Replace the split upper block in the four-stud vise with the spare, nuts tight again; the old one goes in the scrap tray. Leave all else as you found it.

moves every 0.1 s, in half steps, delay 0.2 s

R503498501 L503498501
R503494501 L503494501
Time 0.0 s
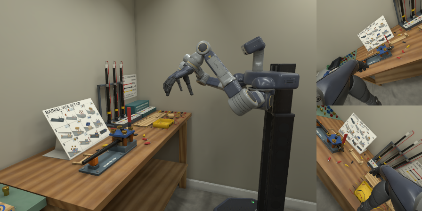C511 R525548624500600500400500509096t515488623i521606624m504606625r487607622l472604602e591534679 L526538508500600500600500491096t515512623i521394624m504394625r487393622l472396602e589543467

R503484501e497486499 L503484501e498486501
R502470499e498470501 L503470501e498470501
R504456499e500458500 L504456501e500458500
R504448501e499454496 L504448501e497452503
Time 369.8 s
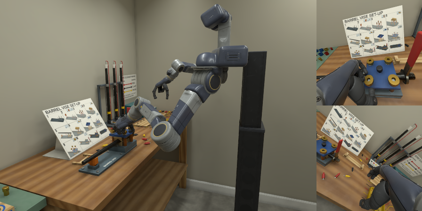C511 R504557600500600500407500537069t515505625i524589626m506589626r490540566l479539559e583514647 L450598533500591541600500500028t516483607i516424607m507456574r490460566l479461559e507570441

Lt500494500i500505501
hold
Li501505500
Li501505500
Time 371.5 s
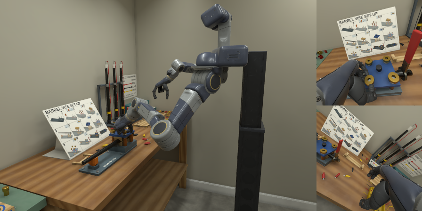C511 R504557600500600500407500537069t515505625i524589626m506589626r490540566l479539559e583514647 L450598533504591540600499491014t519474607i518434608m507456567r490460560l479460554e506568438

L503498503500538500500t497477487i505523486r500499498
L503498503500538500500t497475485i505524484m500499498
L505498503500538500500t496475485r499499499l500499499
L505498503500526500500i505524485r499499499
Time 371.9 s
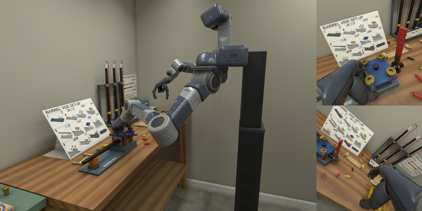C511 R503557600500600500407500537069t515505625i524589626m506589626r490540566l479539559e583514647 L450598532516591537592500461014t523474608i517434607m507456564r490459557l479459551e504561434

L507498502500512500500r499498499
L507498502t493475484
hold
Lt494478487i505522488
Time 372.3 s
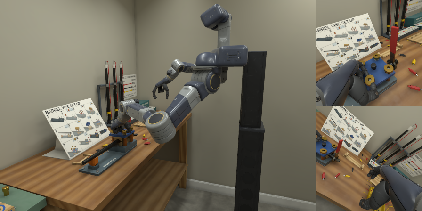C511 R503557600500600500407500537069t515505625i524589626m506589626r490540566l479539559e583514647 L450598532520591535586500449014t525474608i517434607m507455563r490457556l478458551e502558433

L507496502t497490495i502510496
L507494502t500501500i500500501
Lt500502500i500498500
L505492503t500504500i500497499
L500474506500494500500t500505500i500497499e486486502
L493456513500482500500t497508500i499491499m500501504r500500503l500501503e478480509
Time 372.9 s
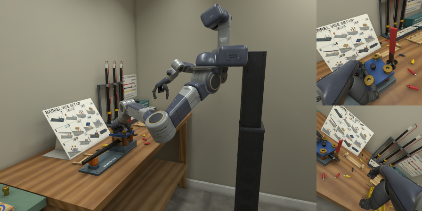C511 R504557600500600500407500537069t515505625i524589626m506589626r490540566l479539559e583514647 L451597533521591535586500448017t525475608i517432608m507455563r489457556l478458551e502558433

L482462537500470500500t494506499i499493500m500501506r500502506
L471482568500460500500t493503498m500500506r501504505l501502506
L463496583500456500500m500500506r500502505l501501503
L464500580500456500500t497500499m500500506r500499503
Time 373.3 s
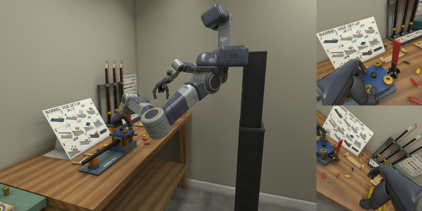C511 R504557600500600501407500537069t515505625i524589626m506589626r490540566l479539559e583514647 L447590539515591538593500463028t521483608i516424607m507456567r490458560l478459553e497555436

L474514563501464502500r500499503l500500502
L483528539501474502500t499500500r500500502e486510557
L493532517501482502500e495508531
L499530503r500501501l500500502
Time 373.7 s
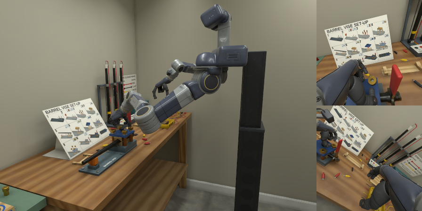C511 R504558601500600500407500537069t515505625i524589626m506589626r490540566l479539559e583514647 L440592555504591541600500491028t517483606i516424607m507456574r490459564l478460557e489557455

L501520497500496500500
Lr500500501l501500501
hold
hold
